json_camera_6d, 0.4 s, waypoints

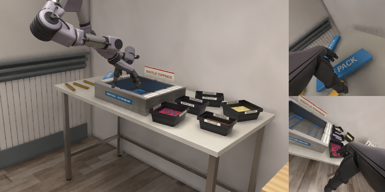R -97 -56 1471, -4 95 31, 89 -11 44, 96, tips 15 -12 123, 26 105 124, 5 106 125, -16 106 122, -40 102 103. L -154 -154 2254, 3 93 36, 65 26 -72, 88, tips 15 5 125, 25 -98 125, 5 -98 125, -15 -98 122, -38 -94 107. Base. Camera 1427, 4 -95 -31
{"right": {"position": [-0.097, -0.056, 1.471], "rotation": [-0.448, -0.294, 0.845, 0.893, -0.107, 0.436], "gripper": 0.096, "thumb": [0.015, -0.012, 0.123], "index": [0.026, 0.105, 0.124], "middle": [0.005, 0.106, 0.125], "ring": [-0.016, 0.106, 0.122], "little": [-0.040, 0.102, 0.103]}, "left": {"position": [-0.154, -0.154, 2.254], "rotation": [0.763, -0.254, 0.595, 0.646, 0.259, -0.718], "gripper": 0.088, "thumb": [0.015, 0.005, 0.125], "index": [0.025, -0.098, 0.125], "middle": [0.005, -0.098, 0.125], "ring": [-0.015, -0.098, 0.122], "little": [-0.038, -0.094, 0.107]}, "base": [0.000, 0.000, 0.000]}

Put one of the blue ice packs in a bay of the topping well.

{"right": {"position": [-0.096, -0.056, 1.471], "rotation": [-0.448, -0.294, 0.845, 0.893, -0.107, 0.436], "gripper": 0.096, "thumb": [0.015, -0.012, 0.123], "index": [0.026, 0.105, 0.124], "middle": [0.005, 0.106, 0.125], "ring": [-0.016, 0.106, 0.122], "little": [-0.040, 0.102, 0.103]}, "left": {"position": [-0.150, -0.154, 2.259], "rotation": [0.760, -0.259, 0.597, 0.650, 0.260, -0.714], "gripper": 0.087, "thumb": [0.015, 0.004, 0.125], "index": [0.025, -0.098, 0.125], "middle": [0.005, -0.098, 0.125], "ring": [-0.016, -0.099, 0.122], "little": [-0.038, -0.097, 0.106]}, "base": [0.000, 0.000, 0.000]}
